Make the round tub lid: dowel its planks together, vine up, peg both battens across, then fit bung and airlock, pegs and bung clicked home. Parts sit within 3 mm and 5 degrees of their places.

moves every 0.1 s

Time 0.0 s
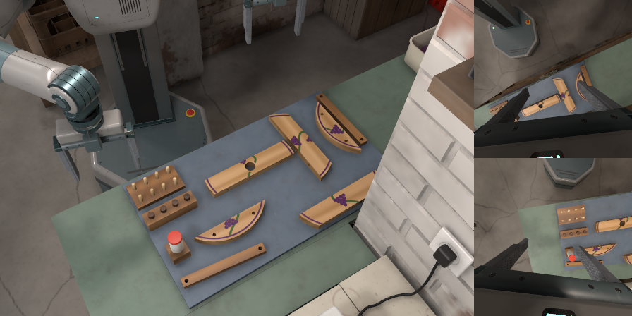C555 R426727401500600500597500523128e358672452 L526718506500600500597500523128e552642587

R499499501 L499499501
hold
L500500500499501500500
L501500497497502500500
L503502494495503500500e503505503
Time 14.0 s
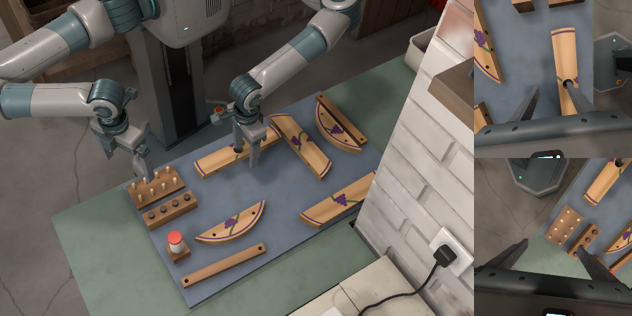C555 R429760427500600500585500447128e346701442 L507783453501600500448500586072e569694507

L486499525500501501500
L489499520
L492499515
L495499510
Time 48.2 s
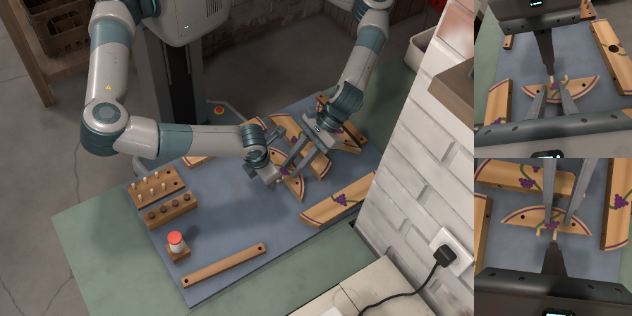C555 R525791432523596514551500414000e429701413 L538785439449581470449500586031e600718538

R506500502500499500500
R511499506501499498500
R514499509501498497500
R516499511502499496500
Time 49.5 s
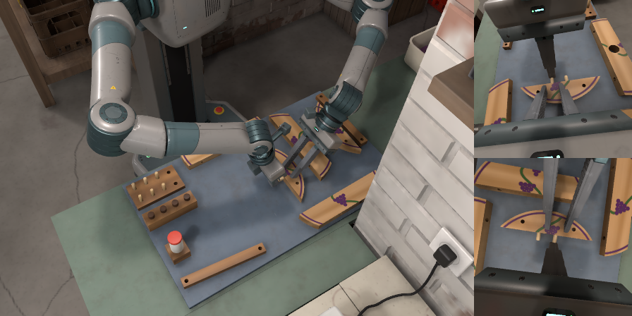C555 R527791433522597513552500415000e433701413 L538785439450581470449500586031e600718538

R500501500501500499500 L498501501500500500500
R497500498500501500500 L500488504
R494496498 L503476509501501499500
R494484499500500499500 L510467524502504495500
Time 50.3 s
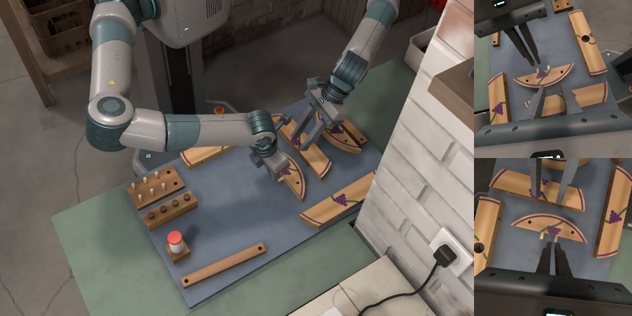C555 R528782435519597515562500422009e432695413 L546773459460590481460501592040e607705548

R519491529496466504508 L537481581508515482505e517461540
R521497532495462504500 L536481579507515482500
R521501533494460504515 L534483577507514482505
R520502534494459503500 L531484570506513483500
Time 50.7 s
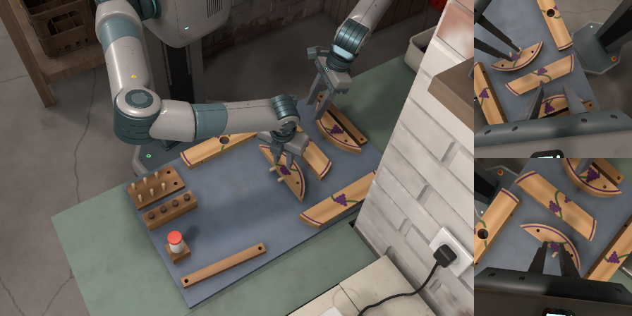C555 R535781445508599515589500455029e447694416 L558766484477597493475501597050e612692562

R520503533493459502511 L528485564505512484504
R520503533493460501500 L525486556504510486500e506480534
R521503532493461501511 L522488549503509488503e505483532
R519502531494463500500 L518490542502508490500
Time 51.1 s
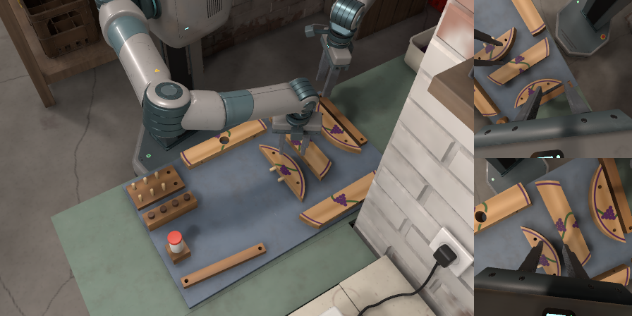C555 R542782456500600509600500499051e462694421 L567762502492600498487501599057e615685575

R518501529494465500508 L515492535502506492503
R515502525495469499500 L511493527502505493500
R514502522496472499507 L508495520502504495500
R511501518497477498500 L504497513
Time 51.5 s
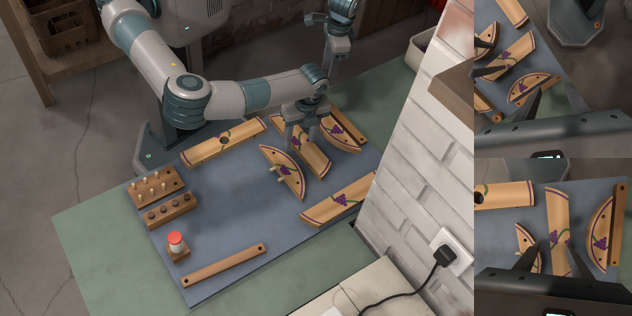C555 R547782464498600503594500534066e473694426 L571760511499600500492500600060e616682582

R509501515497481498506
R506500512497485498500 L500499502500500499500
R504500510498489499500
R502500506499493499500 L499499500
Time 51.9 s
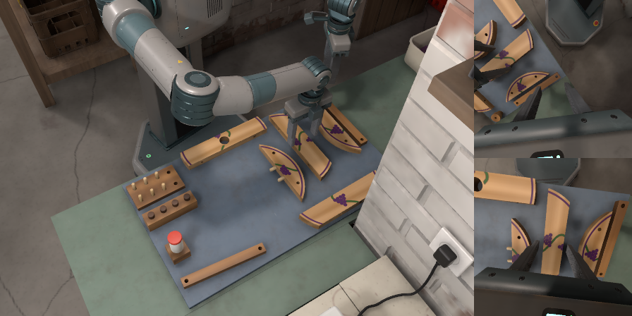C555 R550783468500600500587500550072e477694429 L571760512500600500493500600060e616682583

R501500503
hold
hold
R499499500500500500500
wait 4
R498499501
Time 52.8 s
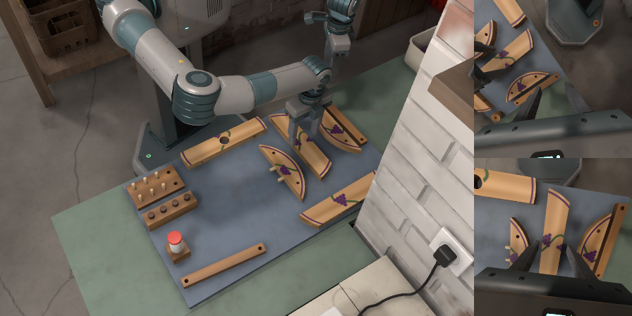C555 R550783468500600500586500551072e478694429 L571760512500600500493500600060e616682583

R497498501
hold
hold
hold
R498504500e502502501
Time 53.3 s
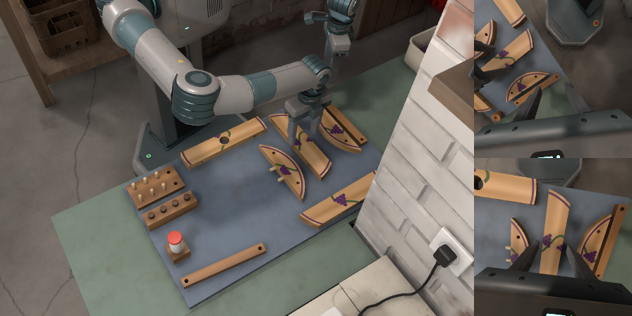C555 R550782469500600500586500551072e477694429 L571760512500600500493500600060e616682583

R497509500e501505500
R497516500e503509501
R497521500
R498520500
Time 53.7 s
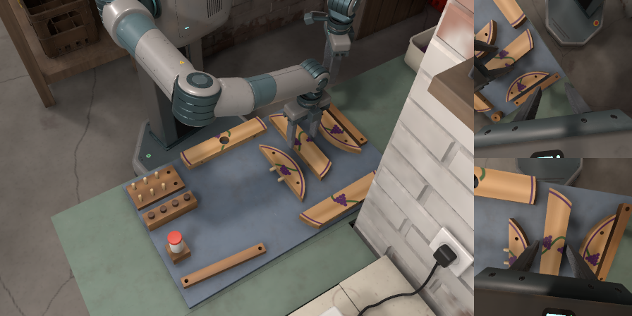C555 R549787469500600500586500551072e478695429 L571760512500600500493500600060e616682583

R498516500
hold
R499504501500500500472
hold
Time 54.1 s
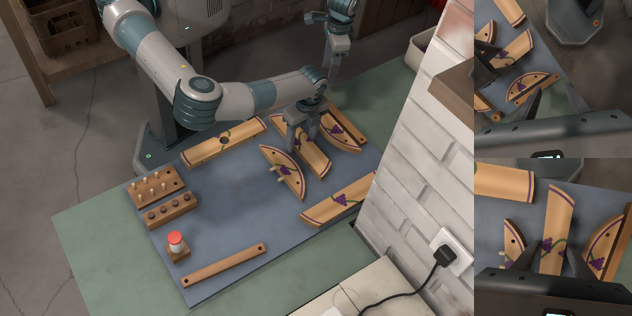C555 R549791468500600500586500551070e478698429 L571760512500600500493500600060e616682583

hold
hold
hold
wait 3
R499497500 L497500498
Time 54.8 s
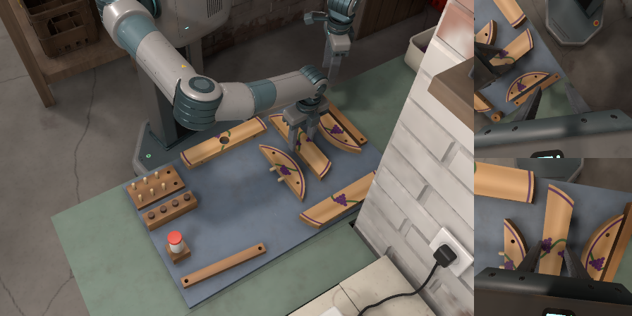C555 R549791469500600500586500551055e478698429 L571760512500600500493500600060e616682583

R499487500 L492503487500498503500
R498474498 L485507473499495507500
R496466492 L475511456498491512500e496513466
R493466483 L467515442498488516497e493519455
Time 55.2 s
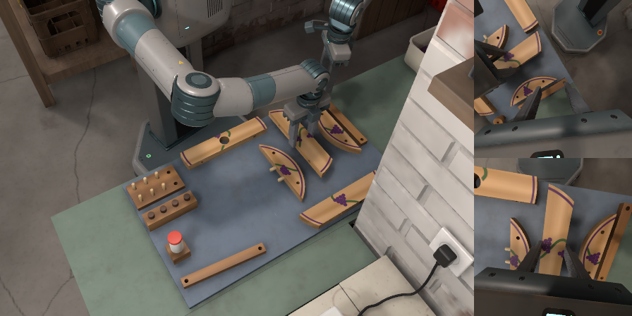C555 R549784467500600500586500551055e477695429 L566763502491600499486500599059e615684577

R487476468 L463518433497487518500e491525451
R481486454 L461520428495486518500e490531452
R471494443 L461520427494485518500e489534456
R463497440 L461520428493485518497e487538457
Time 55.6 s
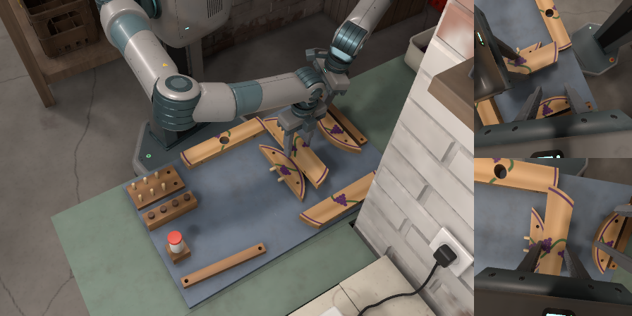C555 R543780452500600500586500551055e467691424 L554769479472596492471499596054e612693561

R455498445 L462518432493486518500e487539463
R451498454 L464517436493487516500e486536466
R451500467e450501485 L468516442492488514500e485534472
R455502477e457501488 L472515448493489513497e487533475
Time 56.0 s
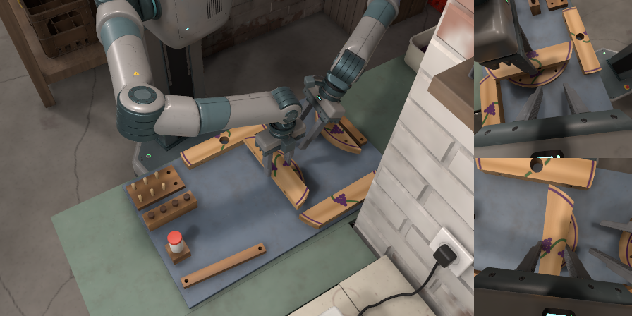C555 R527780437500600500586500551055e449692417 L543775458457588481458499591051e607704549

R466509486 L476513456493490511500e487529478
R477519493 L480514463494492509500
R487524497 L485516473495494507500
R494524499 L490518481496496505500
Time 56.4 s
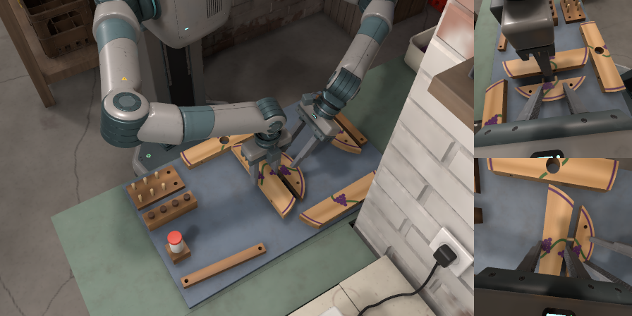C555 R520786434500600500586500551055e440694415 L537781446450582472450499587051e604712543

R498519501 L495516490
R499513501 L497514496
R500506501 L497513499500499500500
L496516501
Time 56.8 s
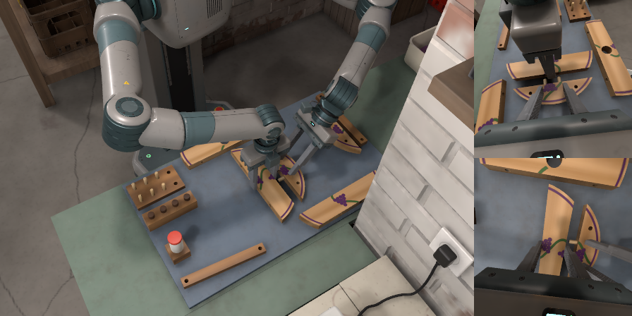C555 R519790434500600500586500551055e441697414 L535785444450581470449500586051e602717542

R500500502 L495518502502500499500
L494523503
R500500500 L494524504503501499500
hold
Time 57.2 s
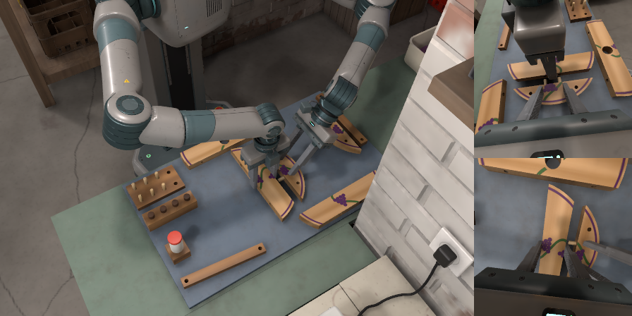C555 R519790435500600500586500551055e441697414 L535785444450581470449500586051e602718541

L494524504
hold
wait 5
R500499498
hold
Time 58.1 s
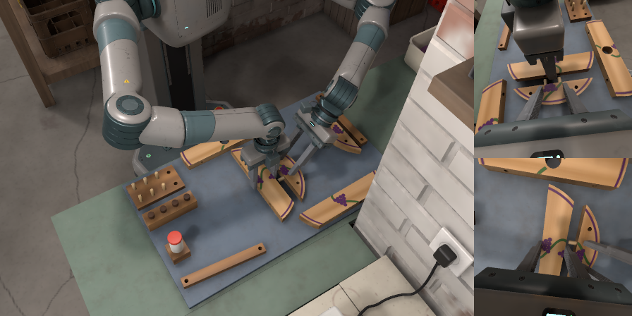C555 R519791435500600500586500551055e441698414 L535785444450581470449500586051e602718541

hold
hold
R502501500
R505501501
R506501502
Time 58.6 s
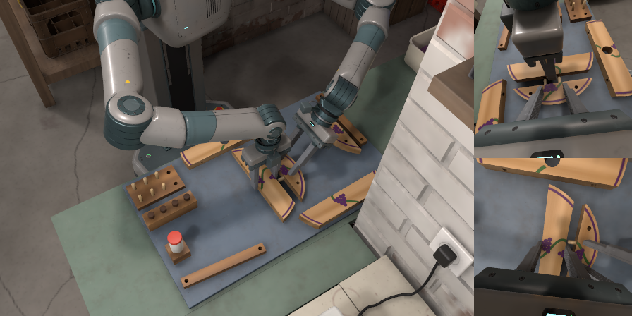C555 R520791435500600500586500551055e442698415 L535785444450581470449500586051e602718541

R506500502
R505500502500500499500
R505500502
hold
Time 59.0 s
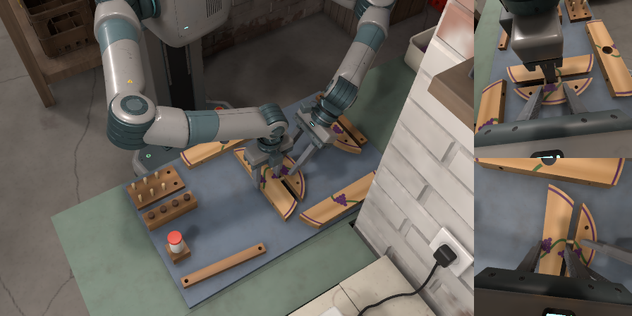C555 R522791435500600500586500551055e443698415 L535785444450581470449500586051e602718541

R503500502500500499510
R503500501500500499504
hold
hold
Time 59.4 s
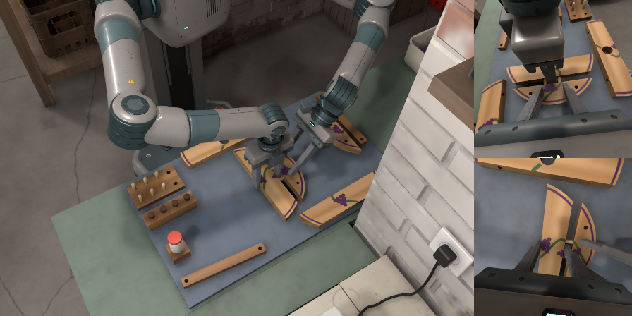C555 R522791436500600500586500552060e444698415 L535785444450581470448500586051e602718541

hold
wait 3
R502500501502500498500 L494524504
R502496500506500492500
R502492501510500484500
